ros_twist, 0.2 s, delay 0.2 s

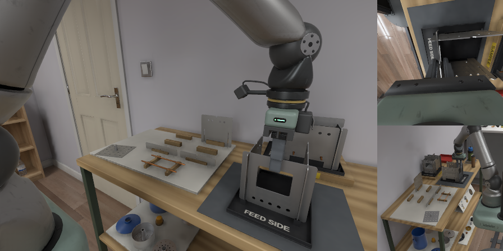R 403 -343 122, 0 1 -100, 100 -3 0, 17. Base. Camera 36 -361 304, 81 52 -29, 54 -84 -2

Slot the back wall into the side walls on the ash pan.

twist: {linear: {x: 0.119, y: 0.108, z: 0.091}, angular: {x: 0.00, y: 0.00, z: 0.04}}
gripper: {position: 0.020}
cmd_vel: {linear: {x: 0.000, y: 0.000}, angular: {z: 0.00}}
